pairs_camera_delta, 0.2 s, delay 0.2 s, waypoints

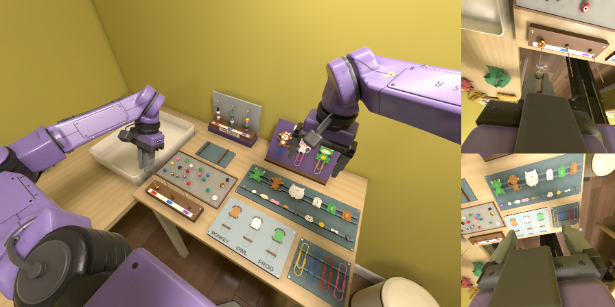R 198 18 482, 0 68 74, 85 39 -36, 94. L -273 40 648, -21 88 42, 86 37 -34, 15. Base. Camera 654, 0 -68 -74

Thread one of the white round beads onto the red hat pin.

R: position x=+0 y=+0 z=+0 | L: position x=-2 y=+11 z=+7 rotation rx=+0.1 ry=+0.3 rz=+0.4 grip=-5 | base forward=+0 left=+0 turn_left=+0.0
